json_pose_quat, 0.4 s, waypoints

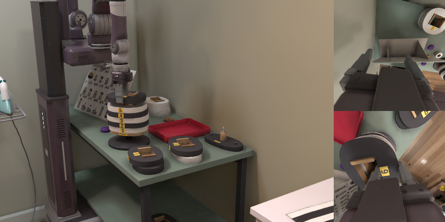R 41 -442 943, 0 0 -100, -73 -69 0, 50. L 300 232 1080, -1 1 -100, 0 -100 -1, 94. Base. Camera -610 -1939 1366, 48 83 -28, 86 -51 -1
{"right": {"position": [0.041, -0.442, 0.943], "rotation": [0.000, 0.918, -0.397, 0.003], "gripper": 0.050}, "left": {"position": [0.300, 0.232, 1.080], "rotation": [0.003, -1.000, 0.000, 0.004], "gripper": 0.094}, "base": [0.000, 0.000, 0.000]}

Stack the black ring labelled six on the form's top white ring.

{"right": {"position": [0.041, -0.441, 0.927], "rotation": [0.001, 0.918, -0.396, 0.003], "gripper": 0.040}}
